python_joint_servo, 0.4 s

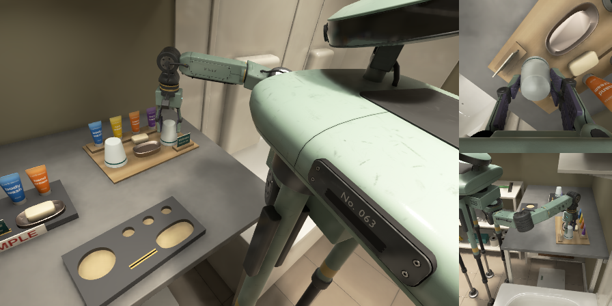R joints 29 110 -86 95 -70 92 -90, 709 184 913, 0 0 -100, 39 92 0, 54. Torso joints 589. Base. Camera -92 371 1408, 70 -41 -58, -40 -90 14
arm.servo_j([0.511, 1.919, -1.495, 1.662, -1.219, 1.609, -1.568])
arm.gripper.move(0.054)
torso.move(0.589)
base.move(0.000, 0.000, 0.000)

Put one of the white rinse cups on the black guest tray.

arm.servo_j([0.484, 1.953, -1.381, 1.701, -1.167, 1.695, -1.460])
arm.gripper.move(0.049)
